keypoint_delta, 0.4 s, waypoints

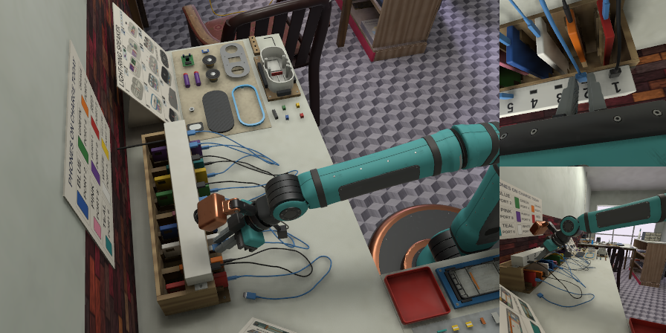R -98 970 478, -70 69 -15, 21 0 -98, 15. Camera 1964, -2 81 59, 100 3 0

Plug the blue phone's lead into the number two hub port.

R486499497502500485496500514
